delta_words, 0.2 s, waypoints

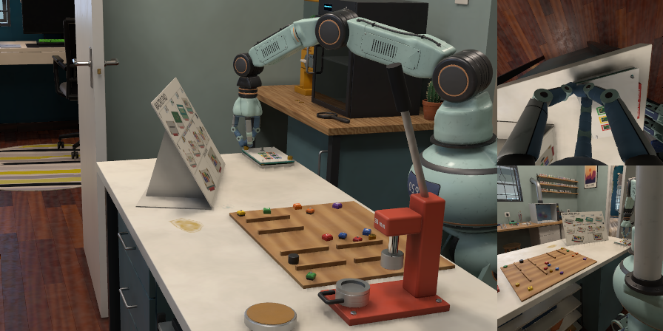R 6 549 2290, -1 100 1, 89 1 -46, 5, tips 0 -14 148, 4 -4 142, 1 12 144. Base. Camera 590, 1 26 96, 100 -2 0

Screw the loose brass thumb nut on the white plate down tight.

R down 12 near 4 tipnear 1 tipright 1 open 24t500498499i521530511m476488504 B500500500
